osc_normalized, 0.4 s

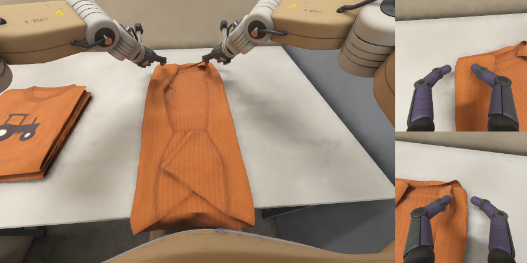R 704 -134 850, 71 18 -68, 18 -98 -8, 37, tips 0 -27 146, 0 26 146. L 703 107 853, 72 -18 -67, -17 -98 8, 38, tips 0 28 146, 0 -27 146. Base. Head -6 54. Camera 118 -8 1185, 57 -6 -82, -10 -99 0

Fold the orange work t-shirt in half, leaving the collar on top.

[0.101, 0.020, -0.089, 0.014, -0.007, 0.001, 0.41, 0.000, 0.000, 0.000, 0.000, 0.000, 0.000, 0.101, -0.012, -0.095, -0.009, -0.004, 0.010, 0.40, 0.000, 0.000, 0.000, 0.000, 0.000, 0.000, 0.000, 0.000, 0.000, 0.000, 0.000]
